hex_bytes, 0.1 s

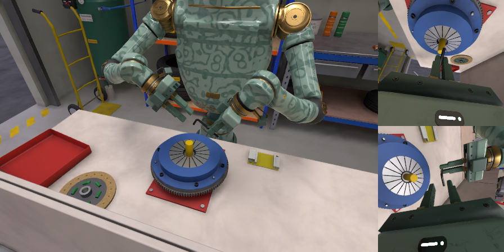R -14 372 553, 74 62 -28, 58 -79 -20, 30. L 71 423 536, -55 81 20, -36 -2 -93, 6. Base. Camera 642, -1 60 80, 100 1 0

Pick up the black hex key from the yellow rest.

800800800800800800BA27F08097FF8027F3801FFF800800800
